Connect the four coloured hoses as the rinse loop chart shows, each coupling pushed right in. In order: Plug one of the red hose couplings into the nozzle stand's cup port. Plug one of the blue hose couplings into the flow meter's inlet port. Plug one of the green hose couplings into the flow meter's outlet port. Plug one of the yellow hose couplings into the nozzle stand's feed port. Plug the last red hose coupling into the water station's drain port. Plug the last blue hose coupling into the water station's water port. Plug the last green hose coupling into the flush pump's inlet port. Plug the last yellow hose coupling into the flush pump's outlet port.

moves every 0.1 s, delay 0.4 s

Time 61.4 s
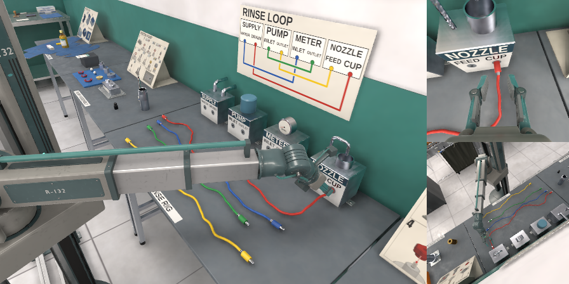C534 R584654413561573532546501411039e525613393

R467502492500535500500
R467503493500536500500
R467505492500536501500
R467507492500536501500
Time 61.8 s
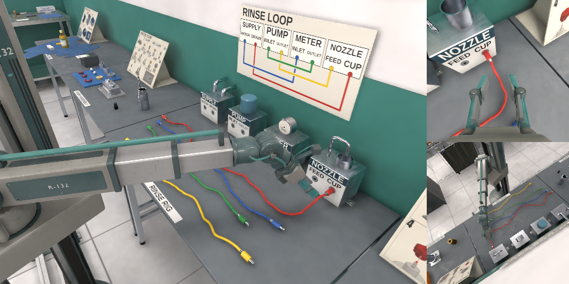C534 R573652410568573504506500400039e510611403

R466509492500535501500
R465512492500534501500
R468517489500525500500
R473521485500516500500
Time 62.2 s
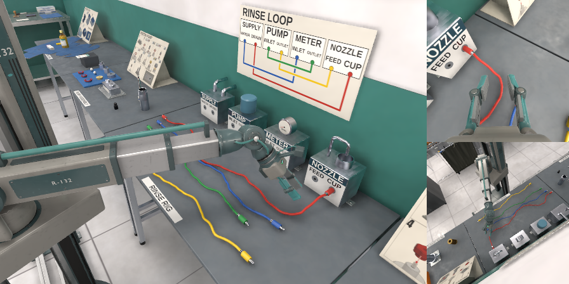C534 R561652407563574475464500407039e501611415

R484520484
R494515487
R502509491
R504505495500500501500
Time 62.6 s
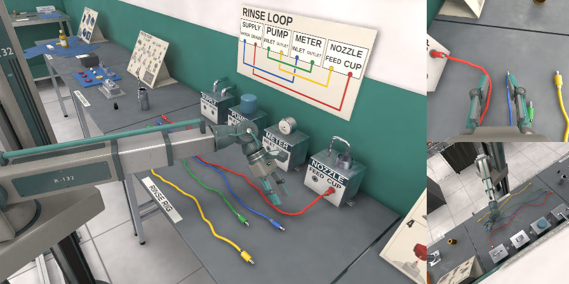C534 R549656404549574453430500428039e498615423

R503503497
hold
hold
hold
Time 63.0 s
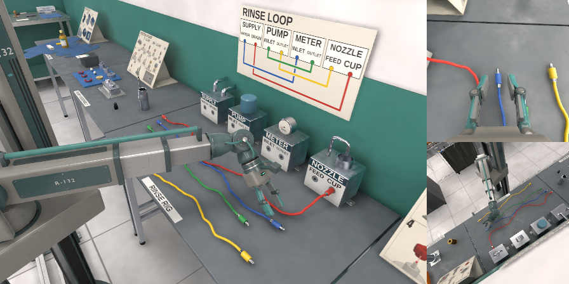C534 R545662399546574450426500433039e495620420

R501510499500499500500
R502520497
R502527497500498500500
R502526498
R501521499
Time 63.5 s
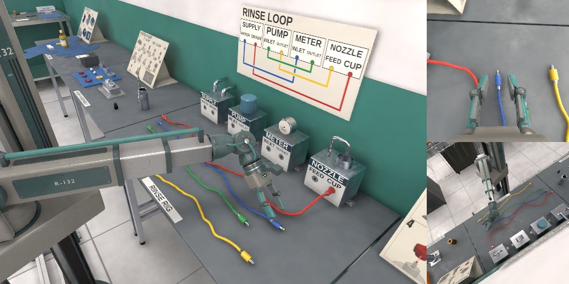C534 R546663398545574450426500433039e497620419

R500515499
R500509500
R500506500
hold
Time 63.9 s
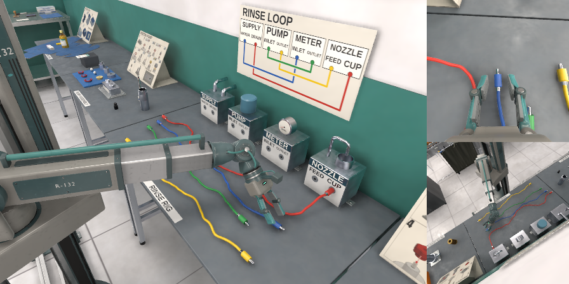C534 R547671398546574451427500431039e497627418

R500502500
hold
R500500500500500500462
hold
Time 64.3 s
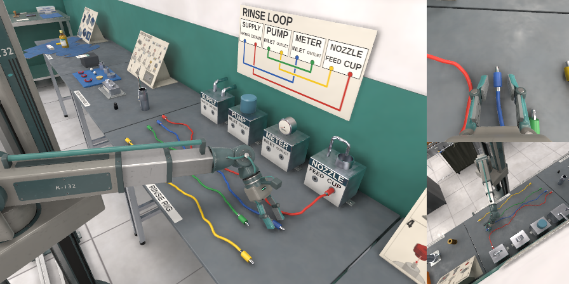C534 R547675397546574451428500431039e497630418

hold
hold
hold
hold
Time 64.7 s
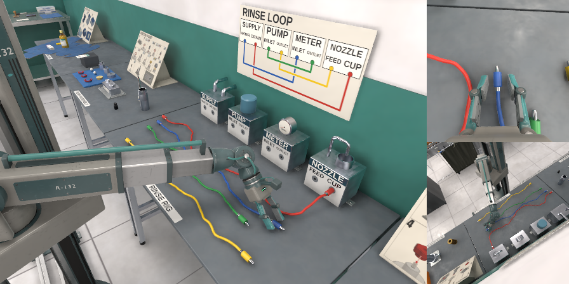C534 R547676397546574451428500431038e497631418

R499494500
R498484501
R498471502
R497462503
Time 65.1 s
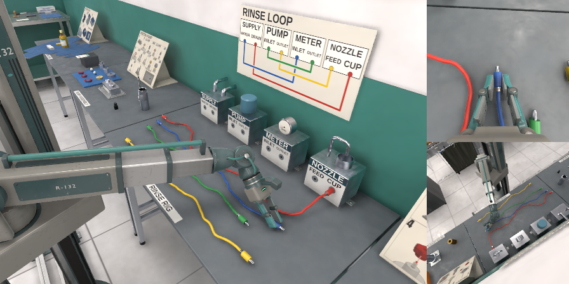C534 R547675397546574451428500431017e497631418

R498464503
R498478502
hold
hold
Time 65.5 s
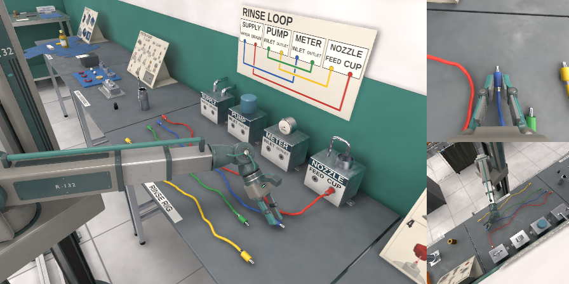C534 R546671398546574451428500431016e496627418

hold
R500498513500497500500
R499495528500492500500
R498494543500482500500
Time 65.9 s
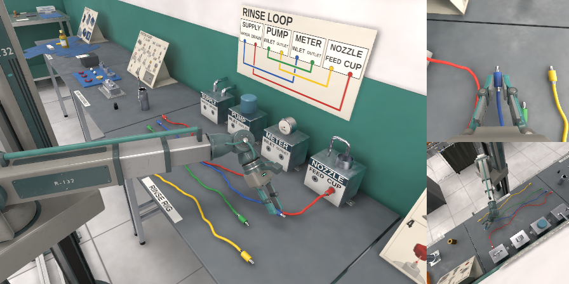C534 R546661399546574451428500431016e496619419

R497494551500472500500
R495495553501466500500
R494496554501463500500
R493497554501463500500
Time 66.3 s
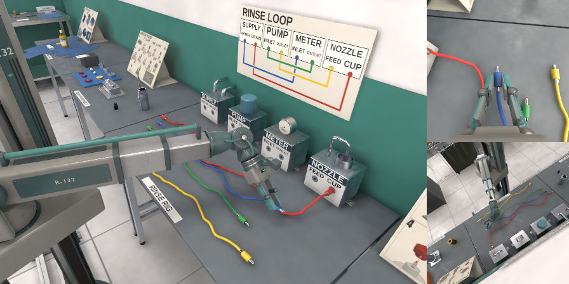C534 R546661404549574454432500427016e495618421

R492498554500462499500
R492498555501463499500
R491498554501463499500
R491499554501463500500
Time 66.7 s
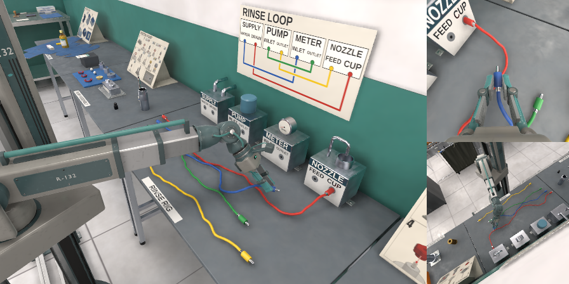C534 R544659423563574477466499406016e486617427

R491501554500462500500
R492503556500463500500
R494507557501465500500
R501513554501474500500
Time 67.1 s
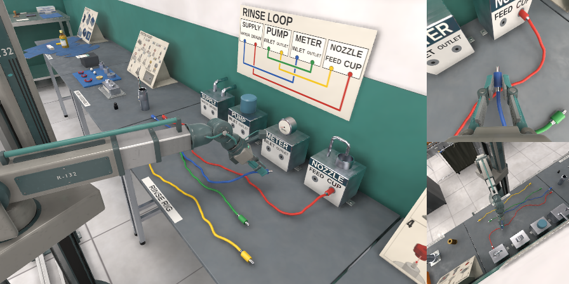C534 R541658442567574507510500401016e480616429

R508517548501485500500
R514514535
R515508523
R512503512500499501500
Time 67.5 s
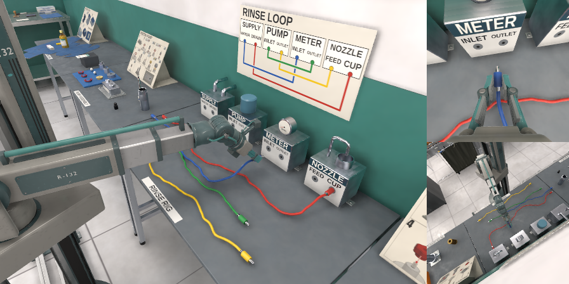C534 R538659462558574534551499414016e482617432

R508501507
R505500504
hold
hold
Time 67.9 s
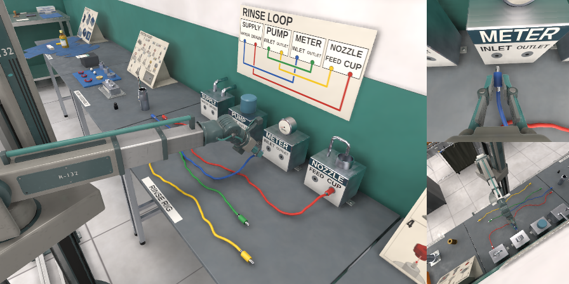C534 R543664474555574540558500419016e489621440

R501500500
hold
hold
hold
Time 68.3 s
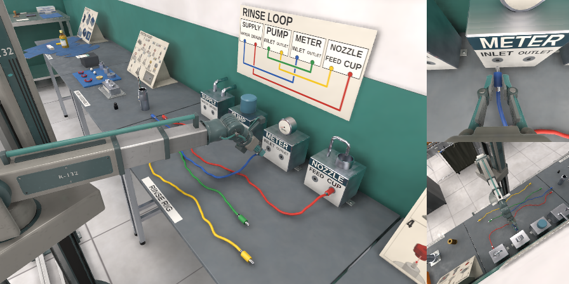C534 R545664475554574540559500419016e491621442

R503500502
R506500504
R508500505
R508500506
R508500506
R509500507
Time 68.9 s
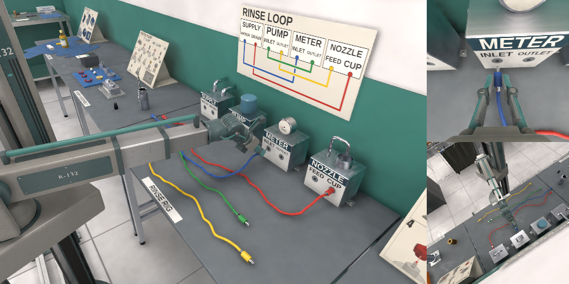C534 R545664476554574540559500419016e492621442

hold
R504500503
hold
hold
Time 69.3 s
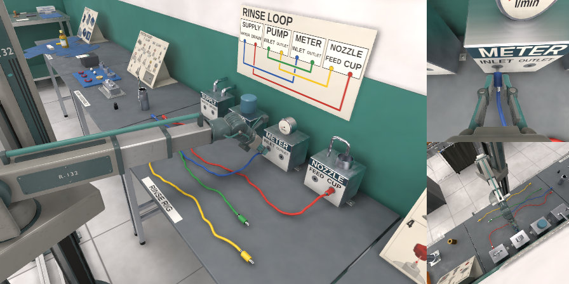C534 R548664478554574540559500419016e495621444

hold
R505500503
R509500506
R511500508
R512500508
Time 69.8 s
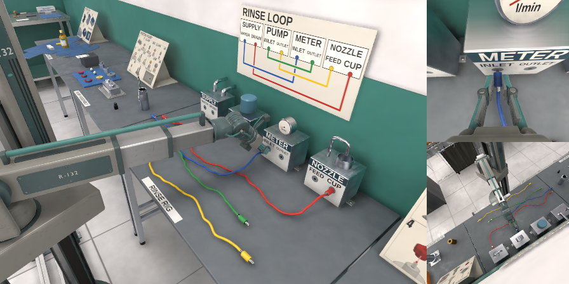C534 R549664479554574540559500419016e496621445

R510500507
hold
hold
R503500502
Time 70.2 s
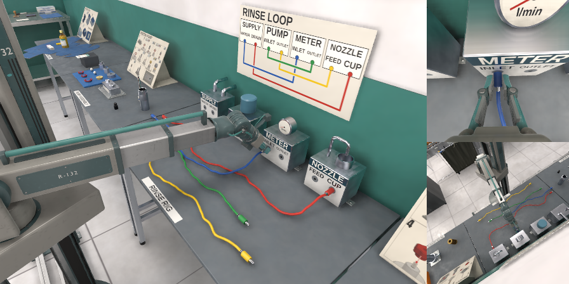C534 R551664480553575539559500419016e498621446

R499500499
R498500498
hold
hold
R498500498500500500514
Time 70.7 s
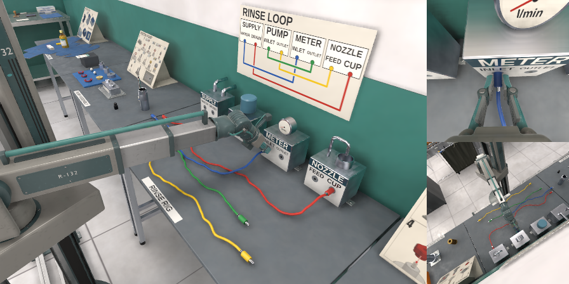C534 R551664480553575539559500419016e498620447

hold
hold
hold
hold
hold
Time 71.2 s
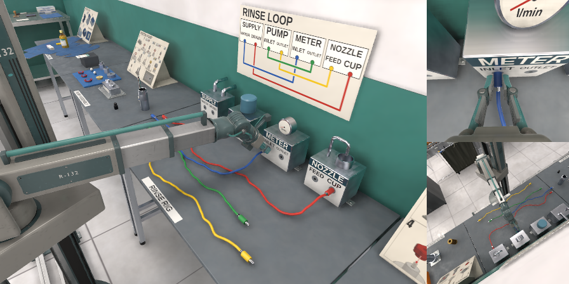C534 R551664480554574540559500419016e497621446

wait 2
R495490496500500500508
R488480491500501500500
R480470479500505500500
R475468469500510500500
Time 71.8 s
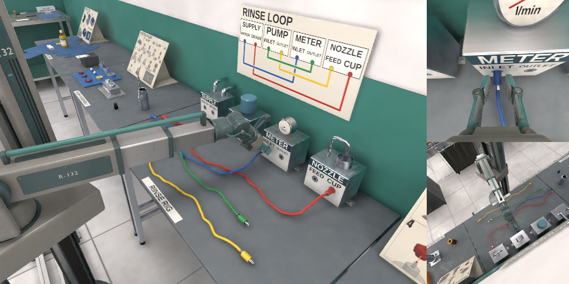C534 R550664479554574540559500419031e497621445

R474475461500519500500
R477485457500527500500
R480494456500532500500
R482499455500534500500
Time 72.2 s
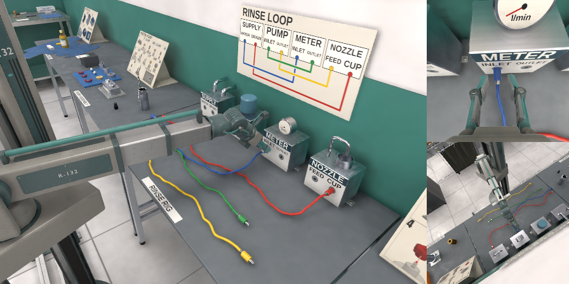C534 R547658476555574539557500418039e493616443

R483500455500535500500
R483501455500535500500
R483502455499535500500
R482503455499535500500
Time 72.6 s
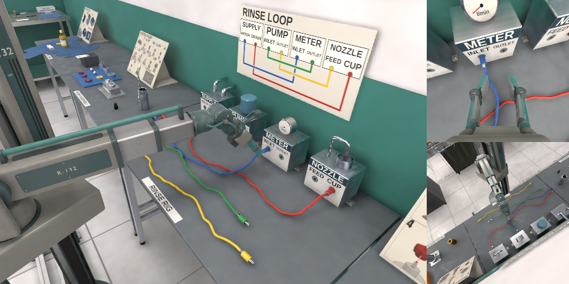C534 R538652462563574522532501405039e480610438

R482505455499535501500
R482506455500535501500
R482508456500535501500
R481509456500535500500
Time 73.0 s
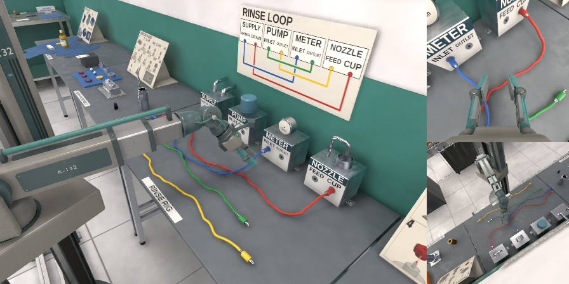C534 R532652446567574495491501400039e472611437

R481512454500534500500
R482515452499530501500
R488517455499521501500
R494516461500512501500
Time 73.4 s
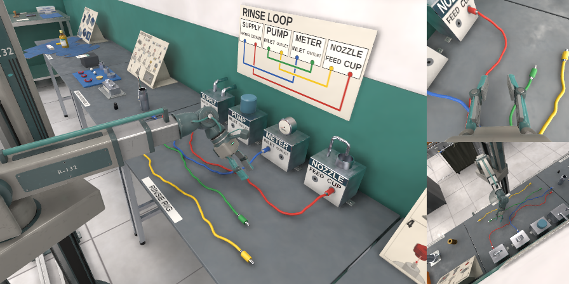C534 R525654430558575468451501413039e470612436

R500514471
R503510481500501500500
R505507489
R504504494
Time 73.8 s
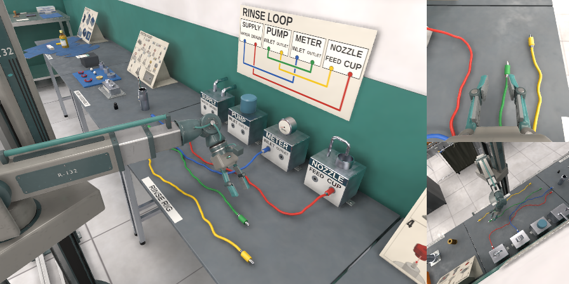C534 R519658413543575449423501436039e472616431

hold
hold
hold
R501511498500502500500
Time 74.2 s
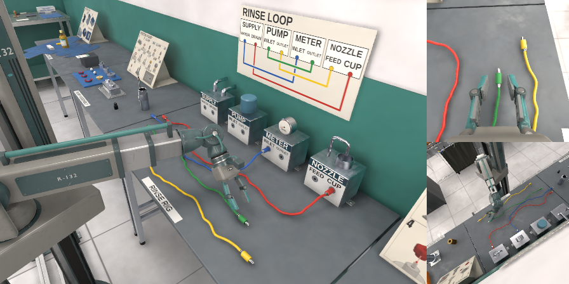C534 R520662405541575448421501439039e474619425

R502521497500503500500
R502527497499504501500
R502525498
R501520499500502500500
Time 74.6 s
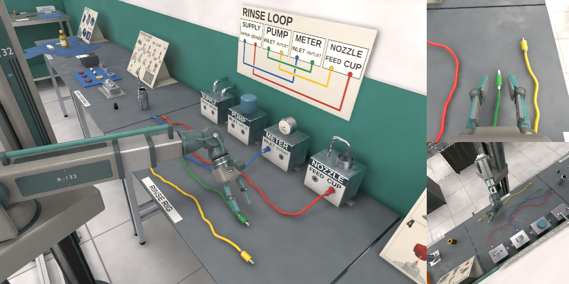C534 R520663404541575448421501439039e474620424

R500515499
R500510500
R500506500
R500503500
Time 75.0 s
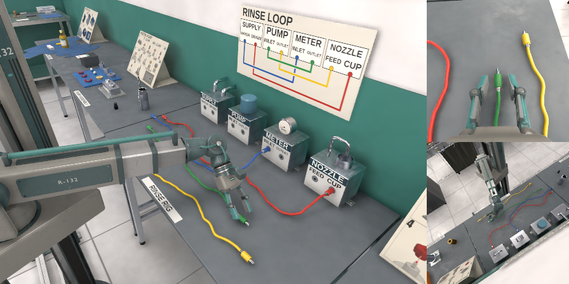C534 R521672403538575445418499442039e476626425

hold
R500500500500500501462
hold
hold
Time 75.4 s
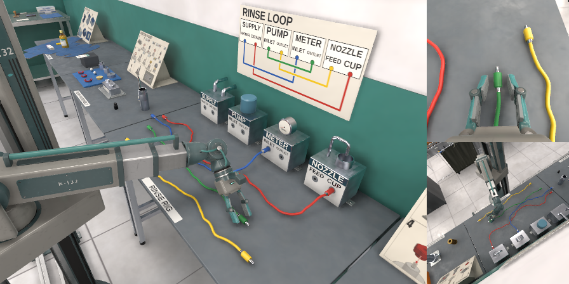C534 R521675403538575446418500443039e476630425

hold
hold
hold
hold
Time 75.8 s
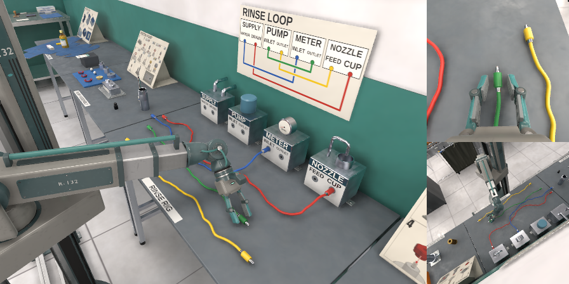C534 R521676403537575446418499443036e477630425

hold
R500498500
R499489501
R498478502
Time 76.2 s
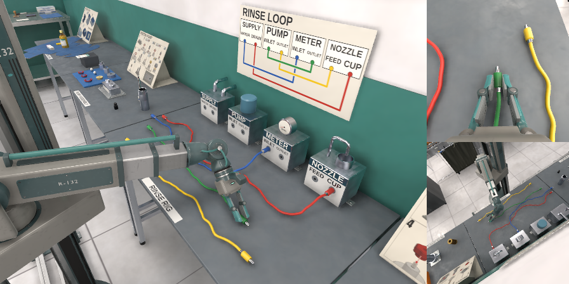C534 R521676403537575446418499443017e477630425

R498466503
R498461503
R499471502
R499485501
